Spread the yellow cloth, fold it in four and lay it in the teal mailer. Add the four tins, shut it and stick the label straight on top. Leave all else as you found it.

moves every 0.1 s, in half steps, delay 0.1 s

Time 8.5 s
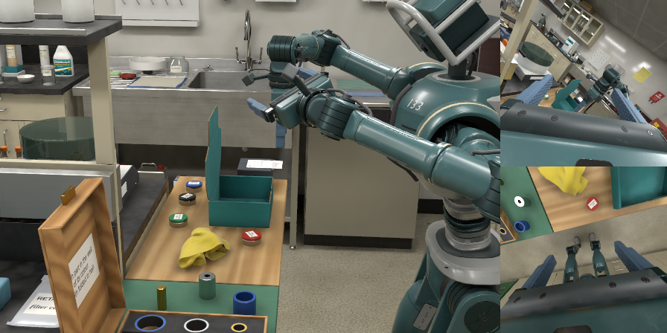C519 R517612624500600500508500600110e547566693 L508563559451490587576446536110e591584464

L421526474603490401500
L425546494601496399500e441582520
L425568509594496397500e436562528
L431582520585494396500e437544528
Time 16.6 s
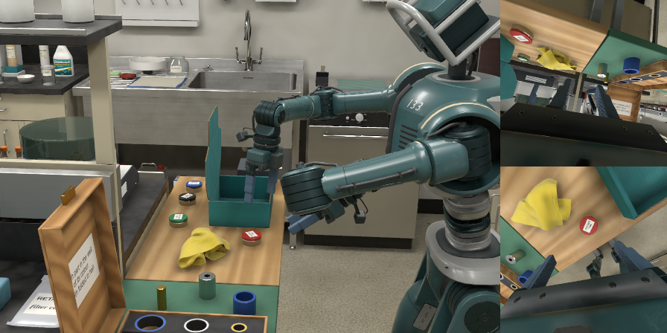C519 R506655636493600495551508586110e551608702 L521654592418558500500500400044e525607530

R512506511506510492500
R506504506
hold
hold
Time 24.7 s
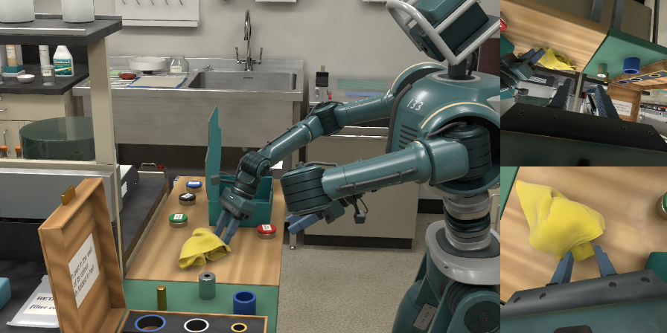C519 R480686636459588477452500588041e554618701 L521654592418558500500500400044e525607530

R503502501500500500485
hold
R498500501500500500492
R497500499
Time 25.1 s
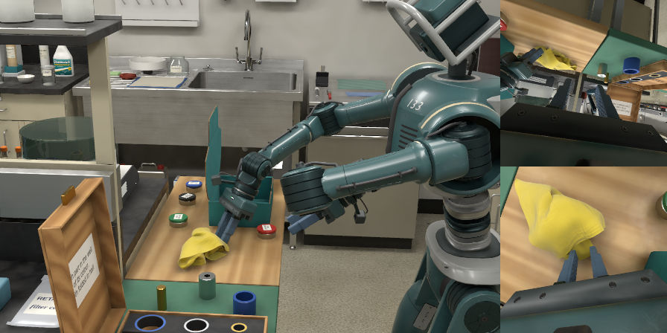C519 R480686636458588478452500588024e554618701 L521654592418558500500500400044e525607530

R500500500500500500493
R500500500
R500502500500500500492
hold
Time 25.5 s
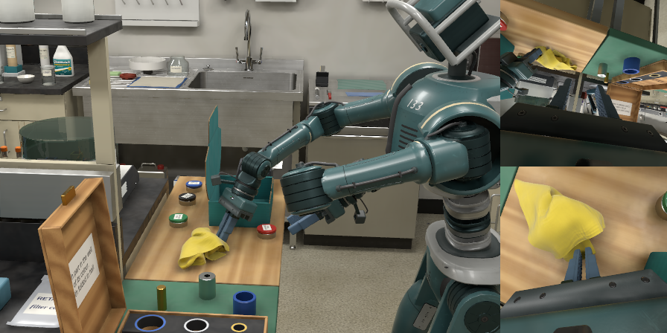C519 R480686636458588478452499588008e554618701 L521654592418558500500500400044e525607530

hold
R502502499
R502504499
R500504500
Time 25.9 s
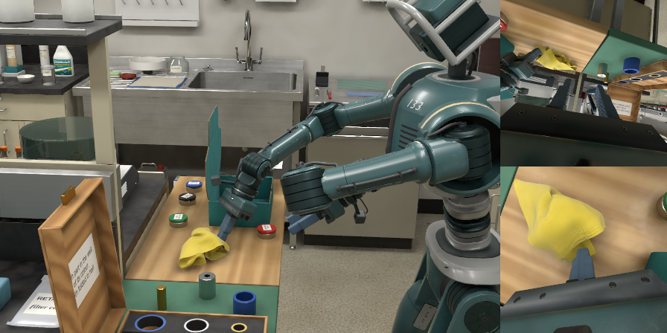C519 R480686636458588478452500588000e554618701 L521654592418558500500500400044e525607530

R497502499
R497500499
hold
hold
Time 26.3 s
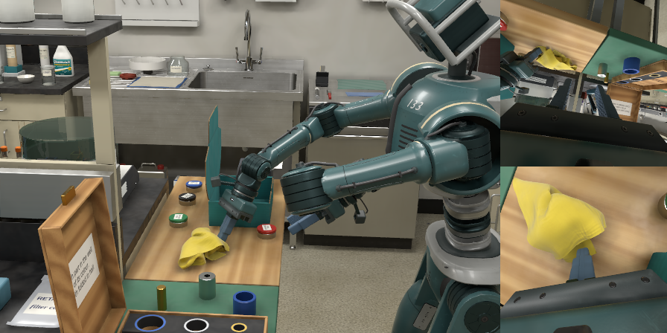C519 R480687636458588478452500588000e554619700 L521654592418558500500500400044e525607530

R500492500499500498540
R500484500
R494484502
R488492502
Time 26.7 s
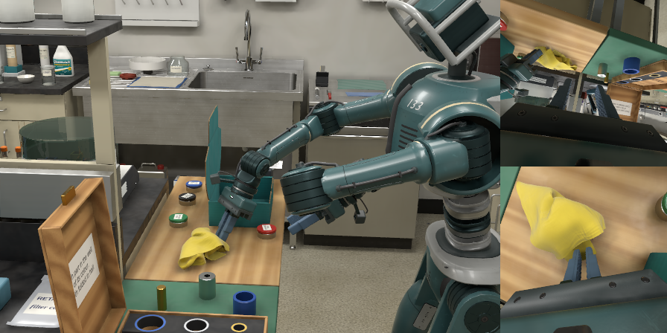C519 R480685636459588477452500588015e554618701 L521654592418558500500500400044e525607530

R486502502
R486508502
R492512502
R498514501
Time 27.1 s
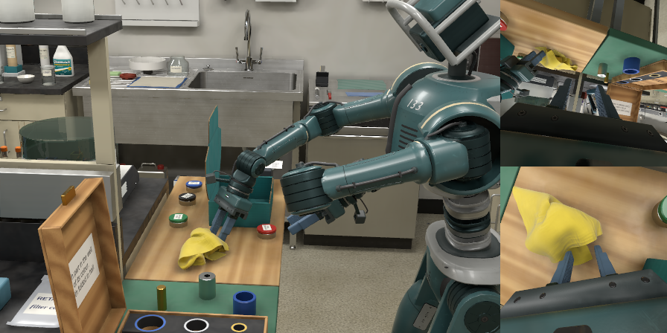C519 R477685637459588477452500588040e553618699 L521654592418558500500500400044e525607530

R500510500
hold
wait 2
R500502500
R497504499
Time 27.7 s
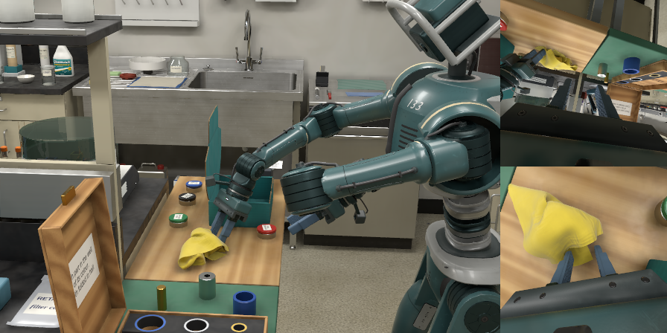C519 R477687637459588477452500588040e552619699 L521654592418558500500500400044e525607530

hold
hold
R500504500
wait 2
R500506500500500500492
hold
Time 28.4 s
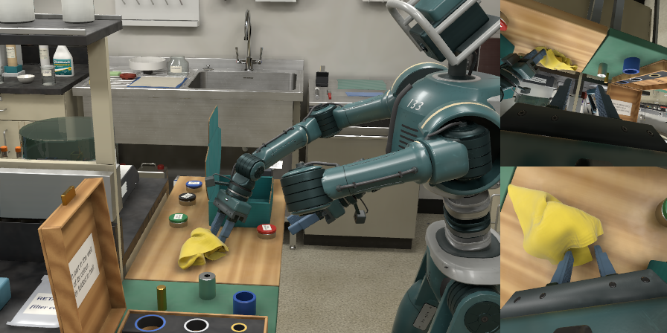C519 R476687636459588477452500588040e552619698 L521654592418558500500500400044e525607530

R501506502500500500488
hold
R499506503502502499490
R499506503502502499490
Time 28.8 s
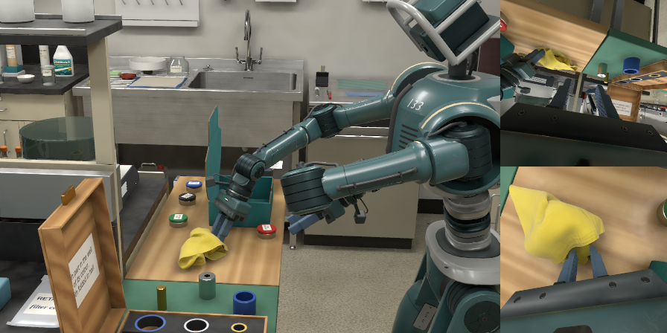C519 R476687636459588476452501588020e552619699 L521654592418558500500500400044e525607530

R499508504502500499492
hold
R499506503
R501508502
hold
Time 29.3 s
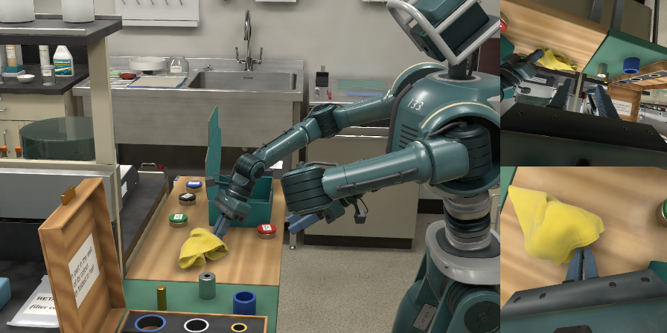C519 R476687636459588477452500588006e552619698 L521654592418558500500500400044e525607530

R503508503
hold
hold
R501508502
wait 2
R504484492509508489500
R509458482521516479500
R507438475523520478495
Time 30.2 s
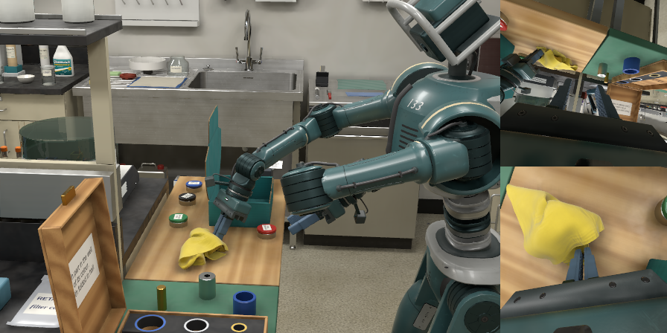C519 R477686636461590481454499589004e551618697 L521654592418558500500500400044e525607530

R507432477519526479500
R502420479508542485500
R493408477495556491500e473458468
R488402476486568496500e477458472
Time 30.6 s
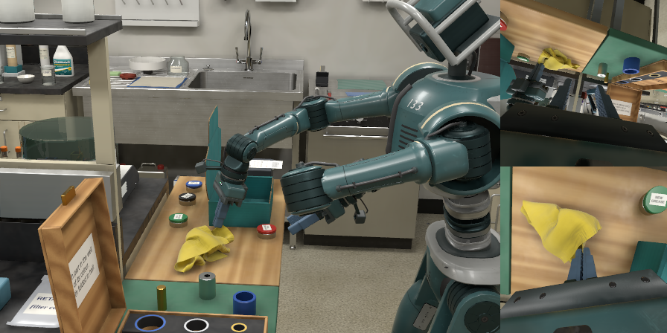C519 R478671631472596500474493596002e542610688 L521654592418558500500500400044e525607530

R485400479481574500500e482464476
R484400482478576503500e485466479
R482398483476578505500e487466479
R481398485476578505500e486460475
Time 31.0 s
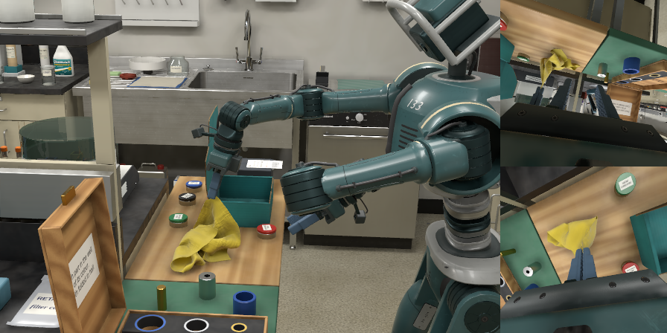C519 R475648626474596502529506596002e538602682 L521654592418558500500500400044e525607530

R481398487475576508500
R480398489474574510500
R479398494472574511500
R480396496472574511500
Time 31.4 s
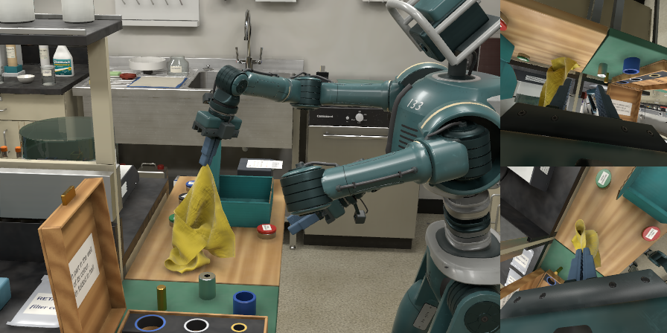C519 R470625623469595501575524561002e536593677 L521654592418558500500500400044e525607530

R478398496473574513500
R479404494473574513500e498450473
R485420492474570510500
R498474488482550503500
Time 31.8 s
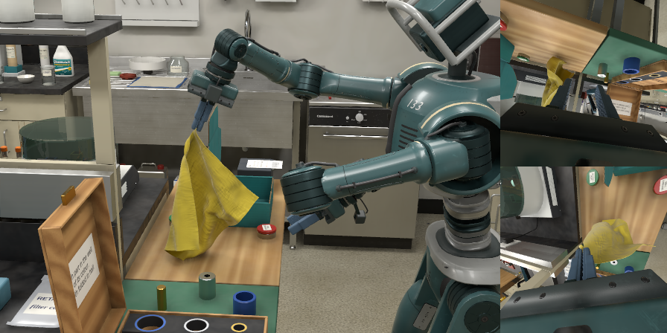C519 R466603622461592501592539505002e534583672 L521654592418558500500500400044e525607530

R513530481491528497500 L497502503
R522556476498508492500 L488512521
R529554472501496489500 L481520539
R537544470501490489500 L479522546501500502500
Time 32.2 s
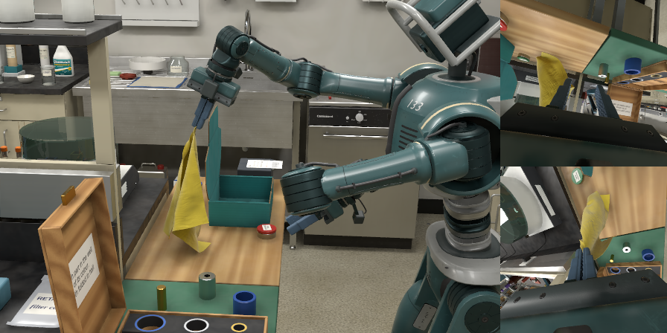C519 R468605618462592504590538479002e534584668 L520655594418558500500500400044e525608531

R542534468503488489500 L480520542
R544528467505486488500 L489512524e500500521
R544526465505484488500
R544524465503484489500 L500500500
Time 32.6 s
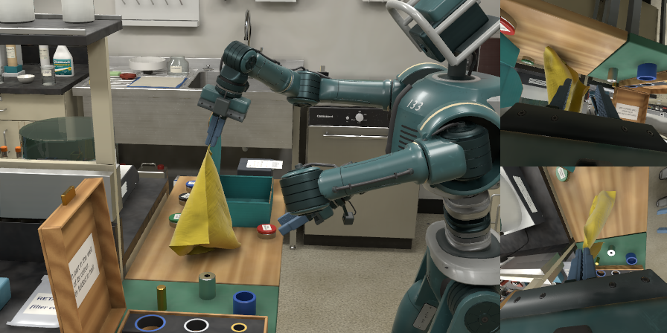C519 R477613611470595503594531488002e533589667 L516659602418557500500500400044e525610538

R540522467503486489500
R523512480502492493500
R506504494
R500500500499500498500
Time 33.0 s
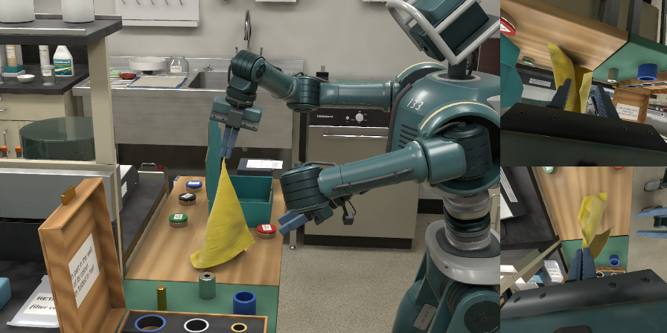C519 R485617605476597502597524498002e533592664 L516659602418557500500500400044e525610538

hold
hold
hold
hold
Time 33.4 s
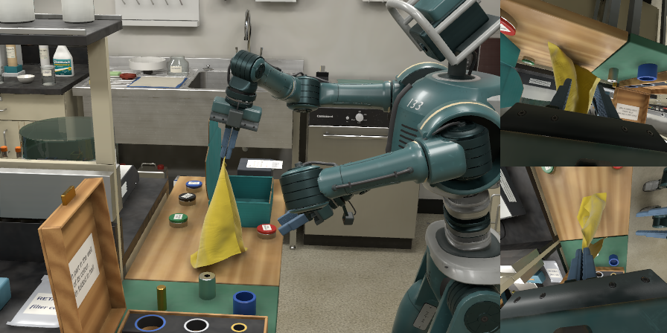C519 R485617605477597502597523498002e533592664 L516659602418557500500500400044e525610538

hold
hold
hold
hold
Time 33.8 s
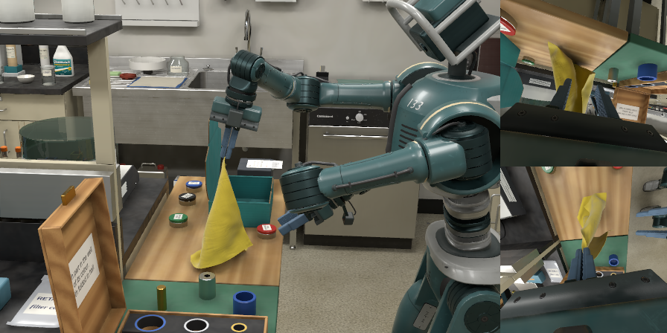C519 R485617605477597502597523498002e533592664 L516659602418557500500500400044e525610538

hold
hold
hold
hold
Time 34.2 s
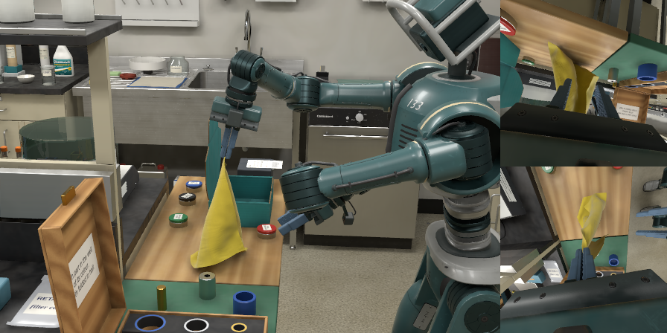C519 R485617605477597502597523498002e533592664 L516659602418557500500500400044e525610538

hold
hold
hold
hold
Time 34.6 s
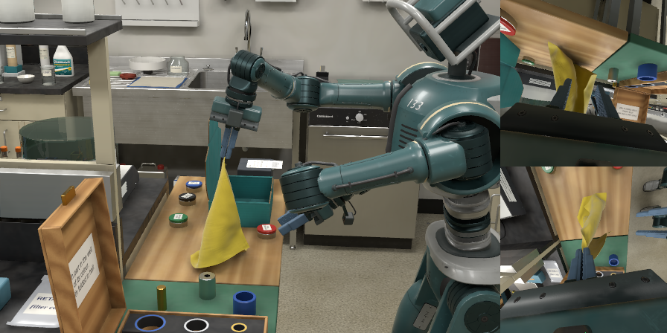C519 R485617605477597502597523498002e533592664 L516659602418557500500500400044e525610538

hold
hold
hold
L480514489500492494500
